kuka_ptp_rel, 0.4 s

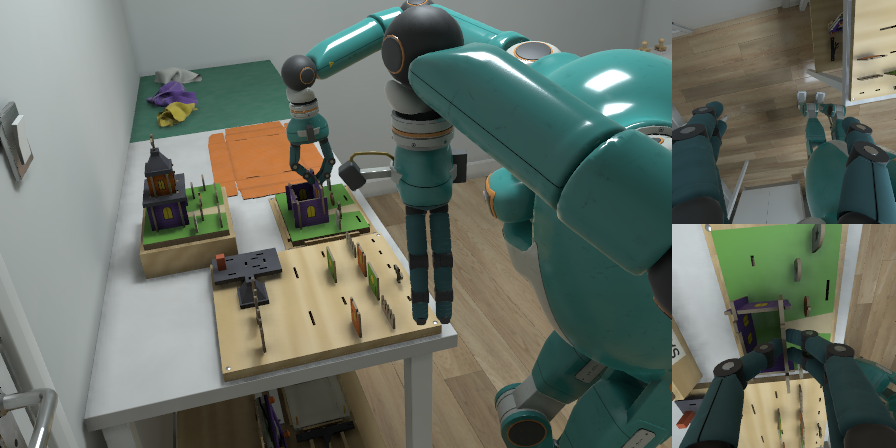R joints 106 86 -90 99 -78 79 21, 491 -361 88, -4 -1 -100, -97 -22 4, 0, tips 0 -7 145, 12 8 146, -12 9 146. L joints 91 101 -34 127 -58 107 -32, 329 308 272, 0 0 -100, 0 -100 0, 126, tips 0 75 145, 12 -74 147, -12 -74 147. Torso joints 427. Base. Camera 392 857 631, 4 -88 -48, -100 -1 -7

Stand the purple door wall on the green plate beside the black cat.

R: PTP_REL {A1 -0.52, A2 -0.17, A3 -0.12, A4 0.05, A5 -0.30, A6 -0.60, A7 0.10}
